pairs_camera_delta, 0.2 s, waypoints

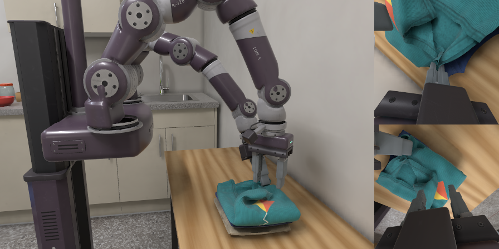R 207 140 671, 2 97 23, 78 13 -61, 50. L 228 170 790, 21 96 -21, -36 27 89, 5. Base. Camera 421, -1 -97 -23

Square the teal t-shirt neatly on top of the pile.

R: position x=+10 y=+7 z=+3 rotation rx=-0.5 ry=-4.9 rz=-1.0 | L: position x=+0 y=+0 z=+0 rotation rx=-0.1 ry=+0.0 rz=+0.0 grip=-5 | base forward=+0 left=+0 turn_left=+0.0
